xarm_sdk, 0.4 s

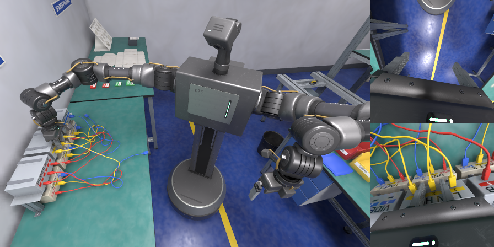R 435 -711 141, 5 -8 -100, 83 55 0, 36. L 401 291 312, 0 0 -100, -49 87 0, 110. Camera 735 77 883, -67 -22 -71, -35 93 5
right.set_servo_cartesian([435.1, -710.8, 141.0, 179.9, 5.2, 123.6])
right.set_gripper_position(276)
left.set_servo_cartesian([401.1, 291.4, 312.0, 180.0, 0.2, -150.8])
left.set_gripper_position(850)

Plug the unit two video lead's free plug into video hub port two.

right.set_servo_cartesian([417.7, -676.6, 158.5, 179.8, 6.6, 138.8])
left.set_servo_cartesian([400.9, 292.0, 312.1, 180.0, 0.1, -150.8])
